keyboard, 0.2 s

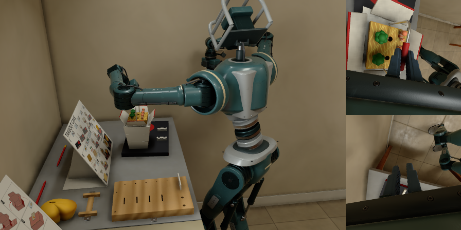R 208 546 1859, 0 100 0, 60 0 -80, 14. L -195 577 1571, 40 85 33, 91 -42 -2, 11. Base. Camera 836, -1 38 92, 100 2 0

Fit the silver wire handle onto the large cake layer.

L> f3 x2
